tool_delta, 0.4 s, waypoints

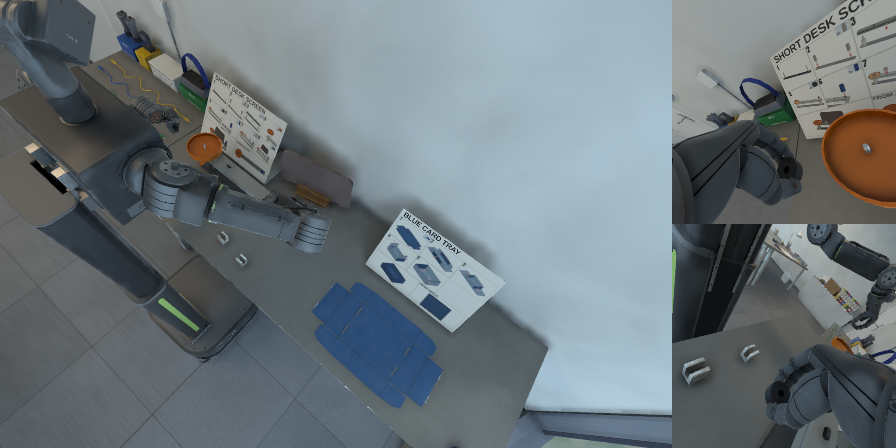R -167 1087 586, 0 100 0, -92 0 39, 23, tips 13 20 104, 20 54 106, 5 55 105, -9 36 47, -18 35 43. L -515 1028 946, 1 100 -1, -2 -1 -100, 21, tips 12 -20 104, 20 -54 105, 6 -55 105, -8 -36 47, -19 -35 43. Base. Camera 1251, 10 87 47, 99 -12 0

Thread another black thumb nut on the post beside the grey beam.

R438422474499500516485t501516496i499492498m500494497r500500500l501499501 L568498536501500461485t504465485i498517493m499516492r500500500l500500500 B500500500
